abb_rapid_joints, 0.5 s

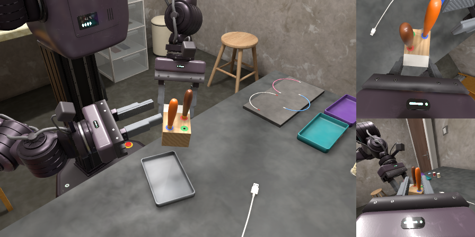R joints 81 74 -107 101 27 43 -84, 552 -177 218, 37 92 11, 92 -35 -18, 32. L joints 101 16 -91 90 -68 4 -58, 527 -81 156, 21 -36 -91, -72 -69 10, 60. Torso joints 623. Camera 891 -474 551, -53 58 -61, 74 67 0
T_ROB_R: MoveAbsJ [80.7,74.0,-107.4,101.1,27.1,42.5,-84.2], vmax, fine, tool0;
T_ROB_R: g_MoveTo 32.3;
T_ROB_L: MoveAbsJ [101.4,16.1,-91.2,89.8,-67.9,4.0,-58.4], vmax, fine, tool0;
T_ROB_L: g_MoveTo 59.6;
Set_torso [623.2];

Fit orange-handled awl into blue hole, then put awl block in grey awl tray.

T_ROB_R: MoveAbsJ [96.3,85.1,-106.0,111.6,-8.8,33.8,-93.0], vmax, fine, tool0;
T_ROB_L: MoveAbsJ [97.1,8.5,-95.1,89.4,-64.6,-11.1,-46.1], vmax, fine, tool0;
T_ROB_L: g_MoveTo 49.7;
